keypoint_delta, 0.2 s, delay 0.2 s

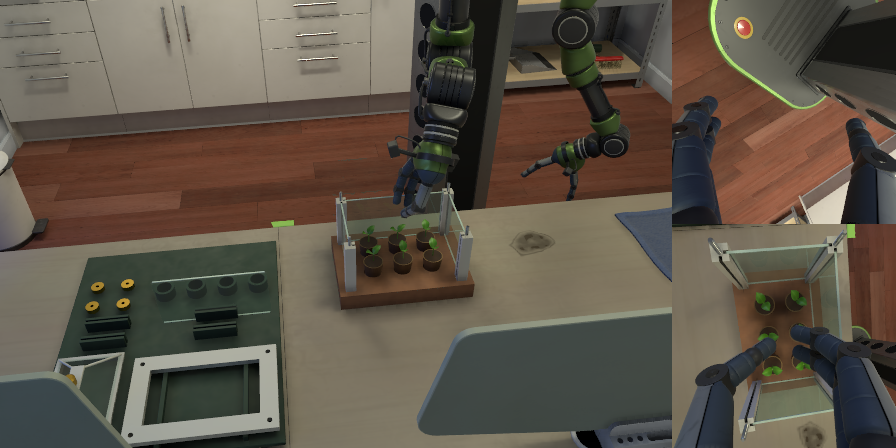R 111 704 923, -36 93 8, -8 -12 99, 15, tips 0 -17 145, 12 16 147, -12 16 147. L 602 1078 1494, -31 94 14, -86 -34 38, 126, tips 0 75 145, 12 -74 147, -12 -74 147. Base. Camera 1640, -2 63 78, 100 3 0

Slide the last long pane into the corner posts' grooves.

R470483490501500497500499505t500500500i500500500m500500500 L500500500500500499500500500 B500500500
